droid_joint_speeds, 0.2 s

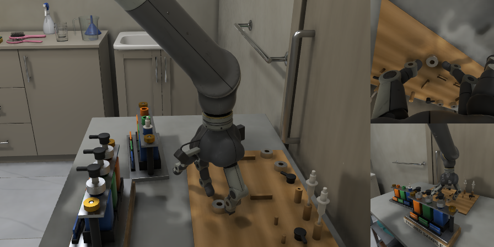R joints -8 49 6 89 -16 46 -132, 667 150 46, 5 5 -100, -71 71 0, 48, tips 0 -37 176, 30 124 157, 0 34 178, -30 125 156. Torso joints 832. Camera 748 -539 537, -20 89 -42, 98 22 0

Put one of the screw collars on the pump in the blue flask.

[-0.01, 0.08, 0.00, 0.00, 0.01, -0.10, 0.05, 0.74, 0.000, 0.008, 0.000, 0.000, 0.000, 0.000, 0.000, -0.009, 0.000, 0.000, 0.000, 0.000, 0.000]
